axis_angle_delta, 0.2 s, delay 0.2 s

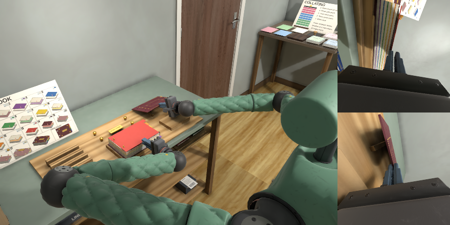R 963 -283 873, 94 0 -33, 33 0 94, 4. L 765 6 889, 100 0 -8, 8 0 100, 6. Base. Camera -32 616 1733, 60 -57 -56, -70 -72 -1

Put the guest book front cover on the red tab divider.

right position: -4.6 2.5 2.7; rotation: -0.03 -1.00 0.00 4.2; gripper: 0.0
left position: -1.7 4.7 4.3; rotation: 0.00 1.00 0.00 11.7; gripper: 0.8
base: 0.0 0.0 0.0
